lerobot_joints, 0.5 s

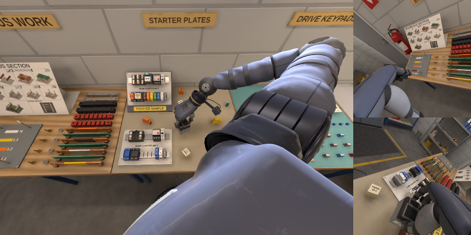R joints -13 86 -26 119 103 -33 -61, 321 -310 135, -1 0 -100, 33 94 0, 30, tips 15 17 124, 15 78 125, 7 45 63, -10 42 56, -22 41 51. L joints 43 60 -10 118 62 -101 30, 495 358 431, 0 0 -100, -100 0 0, 96, tips 15 12 123, 21 -106 124, 4 -106 125, -13 -107 122, -28 -104 102. Torso joints 911. Base. Head -44 57. Camera 101 -49 729, 39 -37 -84, -69 -72 0
{"right_j1.pos": -13.0, "right_j2.pos": 86.2, "right_j3.pos": -25.8, "right_j4.pos": 119.1, "right_j5.pos": 103.1, "right_j6.pos": -33.3, "right_j7.pos": -61.3, "right_grip.pos": 31, "right_thumb_x.pos": 15.1, "right_thumb_y.pos": 17.0, "right_thumb_z.pos": 124.4, "right_index_x.pos": 15.0, "right_index_y.pos": 78.3, "right_index_z.pos": 125.4, "right_middle_x.pos": 6.7, "right_middle_y.pos": 45.2, "right_middle_z.pos": 62.5, "right_ring_x.pos": -9.8, "right_ring_y.pos": 42.5, "right_ring_z.pos": 56.2, "right_little_x.pos": -21.8, "right_little_y.pos": 41.5, "right_little_z.pos": 51.4, "left_j1.pos": 43.0, "left_j2.pos": 60.1, "left_j3.pos": -10.5, "left_j4.pos": 117.8, "left_j5.pos": 61.9, "left_j6.pos": -100.6, "left_j7.pos": 29.6, "left_grip.pos": 100, "left_thumb_x.pos": 15.0, "left_thumb_y.pos": 12.0, "left_thumb_z.pos": 123.1, "left_index_x.pos": 21.1, "left_index_y.pos": -105.6, "left_index_z.pos": 124.2, "left_middle_x.pos": 4.0, "left_middle_y.pos": -106.2, "left_middle_z.pos": 125.3, "left_ring_x.pos": -12.6, "left_ring_y.pos": -106.9, "left_ring_z.pos": 121.5, "left_little_x.pos": -28.1, "left_little_y.pos": -104.4, "left_little_z.pos": 102.2, "t1.pos": 911.1, "forward.pos": 0.0, "left.pos": 0.0, "turn_left.pos": 0.0, "pan.pos": -44.0, "tilt.pos": 57.5}

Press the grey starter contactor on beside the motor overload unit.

{"right_j1.pos": -12.0, "right_j2.pos": 84.7, "right_j3.pos": -26.6, "right_j4.pos": 125.2, "right_j5.pos": 74.2, "right_j6.pos": -27.1, "right_j7.pos": -20.3, "right_grip.pos": 15, "right_thumb_x.pos": 16.1, "right_thumb_y.pos": 35.5, "right_thumb_z.pos": 120.6, "right_index_x.pos": 16.2, "right_index_y.pos": 60.3, "right_index_z.pos": 122.2, "right_middle_x.pos": 6.7, "right_middle_y.pos": 45.4, "right_middle_z.pos": 62.3, "right_ring_x.pos": -9.9, "right_ring_y.pos": 42.8, "right_ring_z.pos": 55.7, "right_little_x.pos": -21.5, "right_little_y.pos": 41.5, "right_little_z.pos": 51.4, "left_j1.pos": 42.9, "left_j2.pos": 60.2, "left_j3.pos": -10.4, "left_j4.pos": 117.8, "left_j5.pos": 62.0, "left_j6.pos": -100.6, "left_j7.pos": 29.6, "left_grip.pos": 100, "left_thumb_x.pos": 15.0, "left_thumb_y.pos": 12.0, "left_thumb_z.pos": 123.1, "left_index_x.pos": 21.1, "left_index_y.pos": -105.6, "left_index_z.pos": 124.2, "left_middle_x.pos": 4.0, "left_middle_y.pos": -106.2, "left_middle_z.pos": 125.3, "left_ring_x.pos": -12.6, "left_ring_y.pos": -106.9, "left_ring_z.pos": 121.5, "left_little_x.pos": -28.1, "left_little_y.pos": -104.4, "left_little_z.pos": 102.2, "t1.pos": 911.2, "forward.pos": 0.0, "left.pos": 0.0, "turn_left.pos": 0.0, "pan.pos": -44.0, "tilt.pos": 57.5}
